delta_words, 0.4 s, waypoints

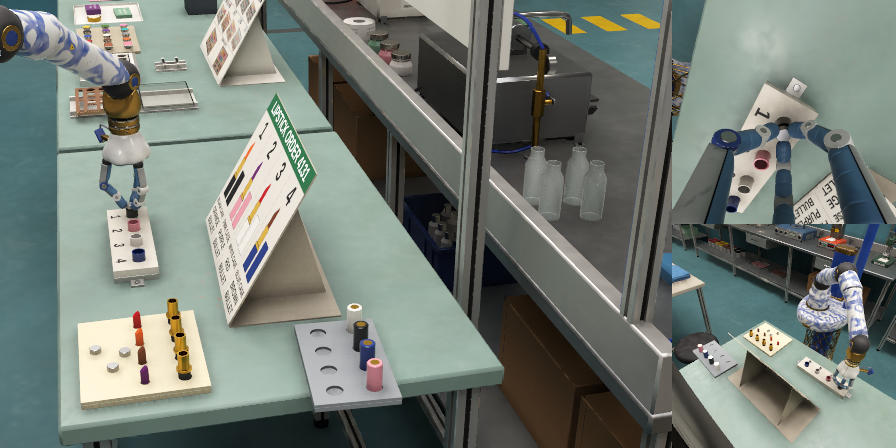R -402 826 1849, 0 100 0, 97 0 24, 13, tips 0 -15 146, 13 6 146, -13 7 145. Base. Camera 883, 0 43 90, 100 0 0

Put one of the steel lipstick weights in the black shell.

R right 1 down 5 near 1 close 12t500508496i493496497m508494495 B500500500
